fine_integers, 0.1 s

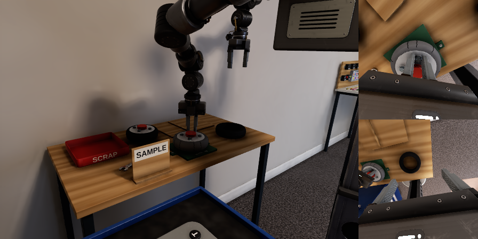R 441 -300 1170, 0 0 -100, -19 -98 0, 110. L 484 9 914, 0 0 -100, -89 -46 0, 19. Base. Camera -58 769 1255, 60 -74 -30, -78 -63 1
44052,-29985,116996,-31258,2957,19,11000,48356,940,91401,26777,-16386,-38,1853,0,0,0

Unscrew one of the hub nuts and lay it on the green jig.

44037,-29991,117009,-31259,2955,16,11000,48290,867,91385,22099,-22265,78,953,5,0,1
